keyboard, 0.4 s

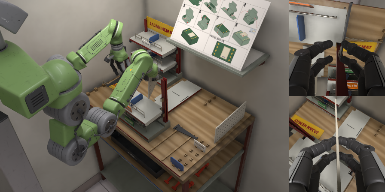R -23 919 1250, 13 77 62, 98 -2 -19, 0, tips 18 -6 146, 18 8 145, -18 7 146, -18 -6 146. L -178 942 1322, 2 100 2, -74 0 67, 15, tips 19 15 147, 18 -16 147, -18 -16 146, -18 16 146. Base. Camera 2062, -4 64 77, 100 6 0

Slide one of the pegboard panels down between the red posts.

R> a30 r25 s49 i3 q7 l2 L> d57 r66 s35 k8 q22 j3
